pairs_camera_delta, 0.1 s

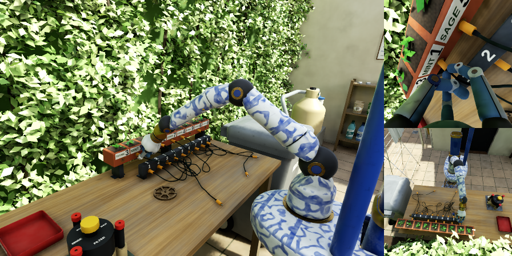R -239 127 1137, -55 56 61, 57 79 -22, 15, tips 0 29 102, 8 2 143, -9 2 143. Base. Camera 602, 4 -95 -32

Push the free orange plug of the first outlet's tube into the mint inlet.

position x=+2 y=+1 z=-1 rotation rx=-0.1 ry=+0.1 rz=-0.2 grip=+17 thumb thumb_x=+0 thumb_y=+0 thumb_z=+0 index index_x=+11 index_y=+7 index_z=-2 middle middle_x=-11 middle_y=+6 middle_z=-2 | base forward=+0 left=+0 turn_left=+0.0
